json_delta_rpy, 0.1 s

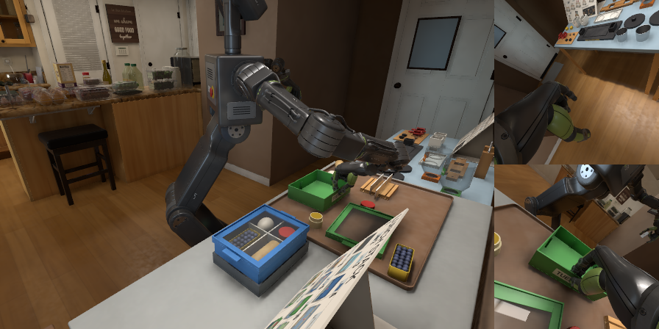R 305 -363 53, -11 19 -98, -46 86 22, 0, tips 15 40 124, 24 52 126, 6 53 125, -10 40 63, -21 39 57. L 445 348 218, -8 0 -100, -100 1 8, 45, tips 15 -6 125, 15 -88 126, 7 -44 74, -9 -40 66, -21 -39 59. Base. Camera -236 -1063 512, 26 88 -40, 96 -28 0

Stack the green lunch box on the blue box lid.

{"right": {"position": {"x": 0.2, "y": -0.6, "z": 8.1}, "rotation": {"roll": 2.2, "pitch": 1.3, "yaw": 0.0}}}
